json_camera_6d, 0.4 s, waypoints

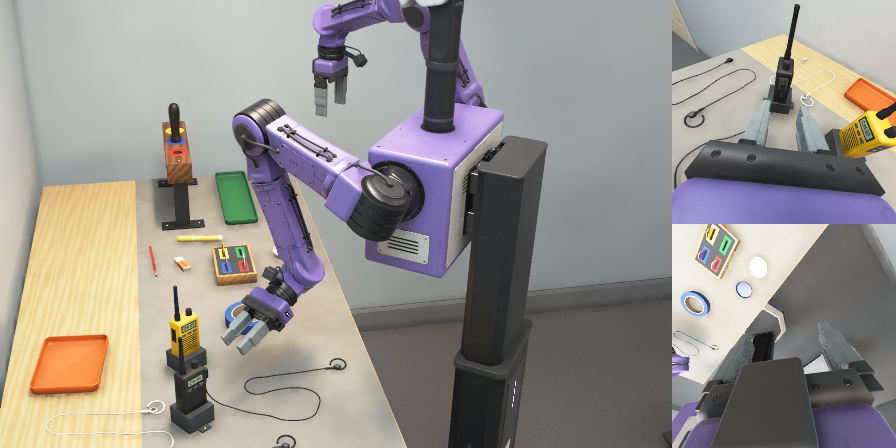R -13 -300 2242, -2 89 45, 45 -40 80, 94. L -202 239 1802, -63 66 -40, -72 -32 61, 38. Base. Camera 1161, 2 -89 -45
{"right": {"position": [-0.013, -0.300, 2.242], "rotation": [-0.895, -0.216, 0.391, 0.446, -0.399, 0.801], "gripper": 0.094}, "left": {"position": [-0.202, 0.239, 1.802], "rotation": [-0.275, -0.677, -0.683, -0.724, -0.321, 0.610], "gripper": 0.038}, "base": [0.000, 0.000, 0.000]}

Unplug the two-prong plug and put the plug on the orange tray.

{"right": {"position": [-0.013, -0.300, 2.242], "rotation": [-0.895, -0.215, 0.391, 0.446, -0.400, 0.801], "gripper": 0.094}, "left": {"position": [-0.237, 0.277, 1.774], "rotation": [-0.270, -0.668, -0.693, -0.737, -0.320, 0.596], "gripper": 0.035}, "base": [0.000, 0.000, 0.000]}
